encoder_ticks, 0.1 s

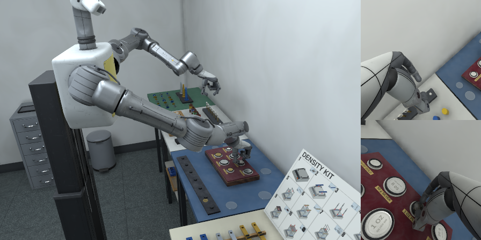R joints 59 13 -71 54 -141 41 -140, 674 90 44, 1 0 -100, 90 45 1, 9, tips 17 34 123, 18 69 124, 7 49 68, -11 47 60. L joints 47 90 -70 125 41 -45 69, 581 410 293, 0 0 -100, -100 2 0, 14, tips 16 -29 123, 18 -72 124, 7 -47 80, -11 -44 71. Torso joints 906. Base. Camera 335 -1167 851, 4 91 -40, 100 -7 -6
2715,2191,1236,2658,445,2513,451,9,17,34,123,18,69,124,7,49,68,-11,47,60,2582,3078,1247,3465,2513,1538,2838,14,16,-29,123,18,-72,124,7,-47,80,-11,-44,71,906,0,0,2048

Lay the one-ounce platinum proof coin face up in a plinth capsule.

2716,2188,1232,2652,447,2508,451,0,18,49,117,20,54,117,7,48,68,-11,47,60,2582,3078,1247,3465,2514,1538,2837,15,16,-30,123,17,-72,124,7,-47,80,-11,-44,71,906,0,0,2048
